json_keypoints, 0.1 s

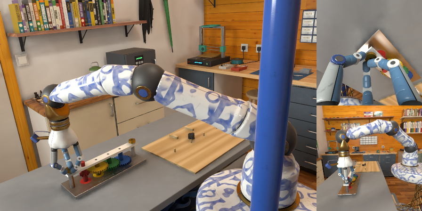R 470 452 92, 0 1 -100, 52 -85 0, 11, tips 0 -16 145, -4 6 136, -17 2 145. Base. Camera -391 525 573, 85 -41 -33, -46 -89 -7
{"arm": {"points": [470.1, 451.1, 212.2, 461.9, 465.0, 92.3, 478.2, 438.4, 92.2], "thumb": [0.0, -16.4, 145.0], "index": [-4.3, 6.0, 136.1], "middle": [-17.0, 1.6, 145.2]}, "base": [0.0, 0.0, 0.000]}

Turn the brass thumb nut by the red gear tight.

{"arm": {"points": [473.2, 449.9, 211.2, 462.1, 468.7, 91.3, 484.9, 432.3, 91.2], "thumb": [0.0, -21.1, 145.5], "index": [16.9, 7.5, 145.1], "middle": [-16.3, 10.6, 146.3]}, "base": [0.2, -0.1, -0.001]}
